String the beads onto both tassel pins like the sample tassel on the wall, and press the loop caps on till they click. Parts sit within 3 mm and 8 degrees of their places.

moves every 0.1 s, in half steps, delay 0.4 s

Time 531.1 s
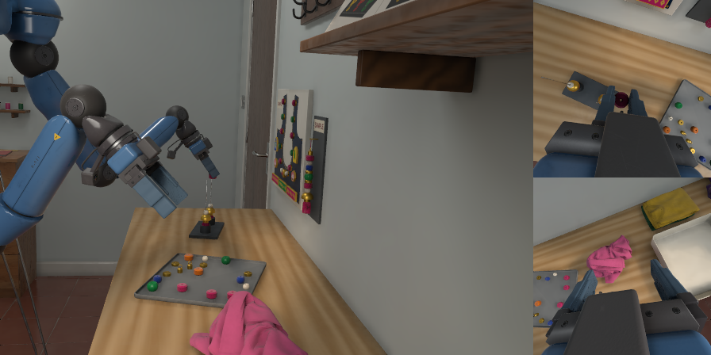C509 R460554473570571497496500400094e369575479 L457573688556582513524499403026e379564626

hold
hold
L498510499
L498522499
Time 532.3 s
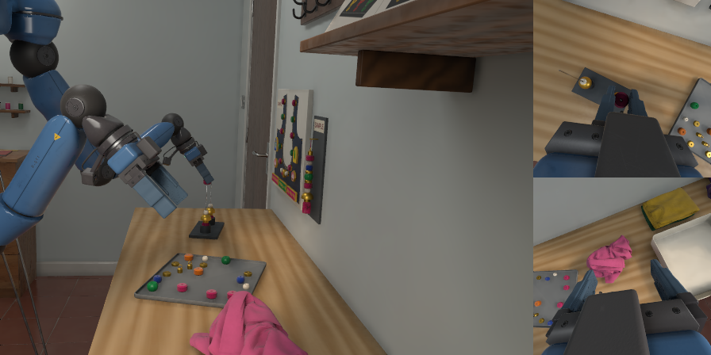C509 R460554473570571497496500400094e369575479 L454585693555582514525500403026e376566626

L498544499
L498528499500500500513
L500512500
hold
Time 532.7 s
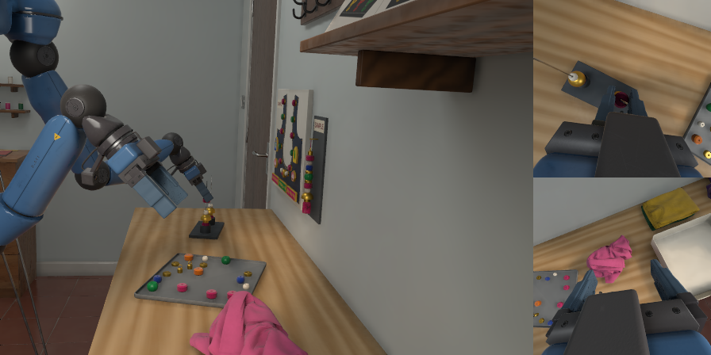C509 R460554473570571497496500400094e369575479 L454602693555582514525500403026e374568622

hold
hold
L500500500
hold
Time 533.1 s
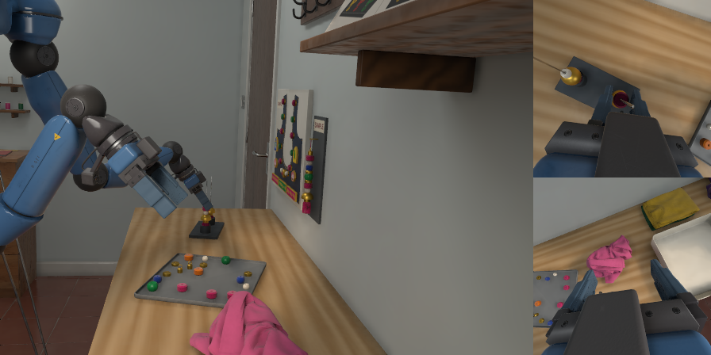C509 R460554473570571497496500400094e369575479 L454605693555582514524500403039e373568622

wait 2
L478496495
L453492488
L430490475
L417490459
L429494432500504500500
